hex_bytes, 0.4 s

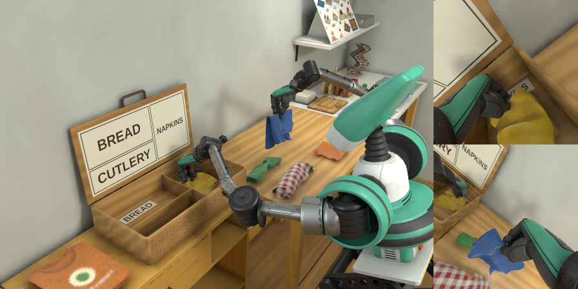R 240 648 1481, -2 100 1, -81 -2 58, 0, tips 14 39 124, 19 54 126, 2 49 126, -12 47 122, -28 48 109. L -106 874 1389, -4 100 3, 79 5 -61, 0, tips 12 -39 124, 19 -53 126, 4 -55 127, -13 -47 121, -28 -49 109. Base. Camera 1712, 0 46 89, 100 0 0

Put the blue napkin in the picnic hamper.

800800800800800800FFF8008008008008008008008008008008008008008008008017EB82785581280BFFF800800800800800800800800800800800800800800800800800800
